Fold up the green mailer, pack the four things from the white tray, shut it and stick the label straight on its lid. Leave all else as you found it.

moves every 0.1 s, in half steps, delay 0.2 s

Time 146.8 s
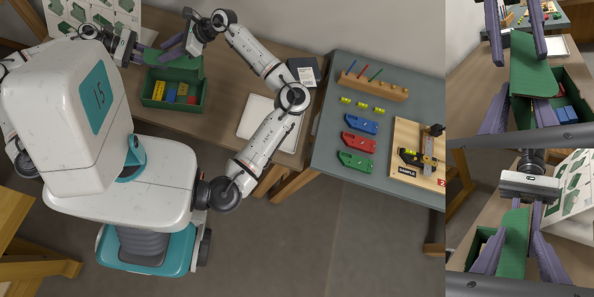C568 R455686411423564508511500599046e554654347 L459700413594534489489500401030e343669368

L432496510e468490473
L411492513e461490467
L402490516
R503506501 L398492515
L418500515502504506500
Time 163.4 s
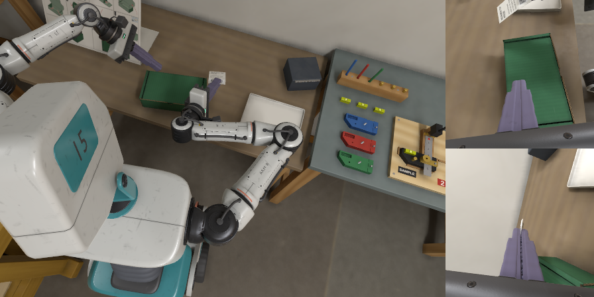C568 R502696391539533586497594466000e553676328 L452699406564576493489500401000e359648354

R408508491498506501500e369406537 L500500500
R404520498498504501500e372442526
R413524506498504501500e380462515
R425524510e403474505
R450518508e439484499
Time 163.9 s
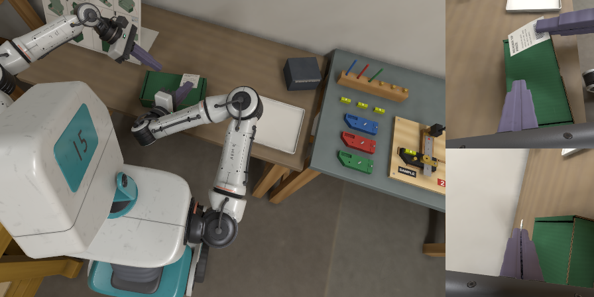C568 R478699389543531585497594467000e521650340 L452699405564576493489500401000e359648354

R480508503e476492497
hold
R500500500
R500498500500500500500
R500508500e494498500 L514504497
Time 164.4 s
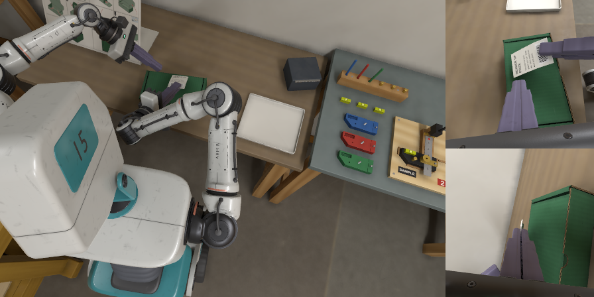C568 R469702391544532584496594466000e506646340 L452699405564576493489500401000e359648354

R500522500e485494499 L536514494
R500530500e478490497 L558522491
R500532500e473488494 L575528490
R501530496e478496497 L566532490
R499528492e486508503 L548534492
